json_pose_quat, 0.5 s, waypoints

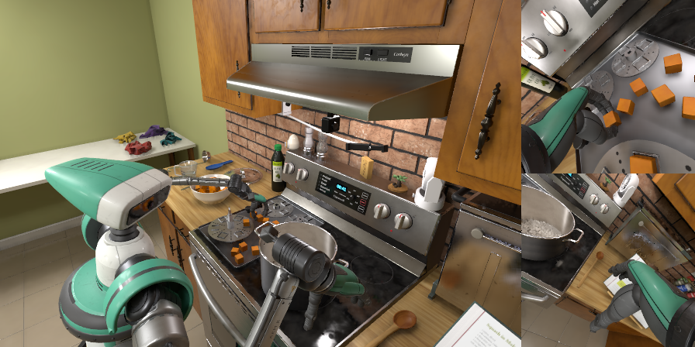R 329 -497 284, 0 0 -100, 100 0 0, 96, tips 15 -12 123, 21 106 124, 4 106 125, -13 107 122, -28 104 102. L 627 194 26, 0 -1 -100, -100 4 0, 24, tips 15 -26 125, 24 -65 126, 6 -65 126, -10 -41 66, -21 -39 60. Base. Camera -17 -777 784, 51 75 -42, 82 -57 -3
{"right": {"position": [0.329, -0.497, 0.284], "rotation": [0.000, -0.707, -0.707, 0.000], "gripper": 0.096, "thumb": [0.015, -0.012, 0.123], "index": [0.021, 0.106, 0.124], "middle": [0.004, 0.106, 0.125], "ring": [-0.013, 0.107, 0.122], "little": [-0.028, 0.104, 0.102]}, "left": {"position": [0.627, 0.194, 0.026], "rotation": [0.002, 0.694, -0.720, 0.003], "gripper": 0.024, "thumb": [0.015, -0.026, 0.125], "index": [0.024, -0.065, 0.126], "middle": [0.006, -0.065, 0.126], "ring": [-0.010, -0.041, 0.066], "little": [-0.021, -0.039, 0.060]}, "base": [0.000, 0.000, 0.000]}

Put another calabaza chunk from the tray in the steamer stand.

{"left": {"position": [0.607, 0.204, 0.072], "rotation": [0.002, 0.697, -0.717, 0.003], "gripper": 0.006, "thumb": [0.017, -0.049, 0.117], "index": [0.022, -0.054, 0.121], "middle": [0.005, -0.054, 0.121], "ring": [-0.010, -0.041, 0.061], "little": [-0.020, -0.040, 0.055]}}
